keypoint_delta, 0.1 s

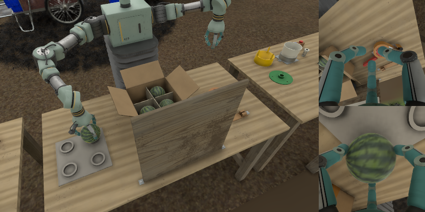R -391 843 607, 5 100 0, -72 3 70, 94, tips 0 -57 146, 46 27 146, -47 28 146. L 306 613 1065, 0 100 0, 92 0 38, 28, tips 0 22 146, 19 -11 147, -19 -11 147. Base. Camera 921, -2 73 68, 100 2 0

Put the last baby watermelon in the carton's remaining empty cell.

R500492501490501510512500489t500537493i455474483m545474484 L500500500t500501500i500499499m500500500 B500500500
